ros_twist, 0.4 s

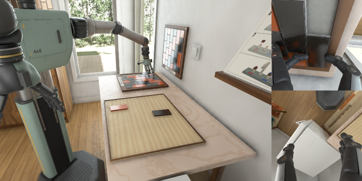R 469 -290 290, 0 0 -100, 0 100 0, 126, tips 0 -75 145, 23 74 147, 0 74 147, -23 74 147. L 243 854 20, 13 7 -99, -70 71 -4, 42, tips 0 31 129, 23 -100 131, 0 -29 131, -23 -102 129. Base. Camera 860 -426 520, -46 77 -44, 86 51 0

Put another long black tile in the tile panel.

right_twist: {linear: {x: 0.000, y: 0.000, z: 0.000}, angular: {x: 0.00, y: 0.00, z: 0.00}}
right_gripper: {position: 0.126}
right_thumb: {thumb_x: 0.000, thumb_y: 0.000, thumb_z: 0.000}
right_index: {index_x: 0.000, index_y: 0.000, index_z: 0.000}
right_middle: {middle_x: 0.000, middle_y: 0.000, middle_z: 0.000}
right_ring: {ring_x: 0.000, ring_y: 0.000, ring_z: 0.000}
left_twist: {linear: {x: 0.000, y: 0.000, z: 0.000}, angular: {x: 0.00, y: 0.00, z: 0.00}}
left_gripper: {position: 0.046}
left_thumb: {thumb_x: 0.000, thumb_y: 0.017, thumb_z: 0.004}
left_index: {index_x: 0.000, index_y: 0.004, index_z: 0.002}
left_middle: {middle_x: 0.000, middle_y: -0.024, middle_z: 0.006}
left_ring: {ring_x: 0.000, ring_y: 0.000, ring_z: 0.000}
cmd_vel: {linear: {x: 0.000, y: 0.000}, angular: {z: 0.000}}
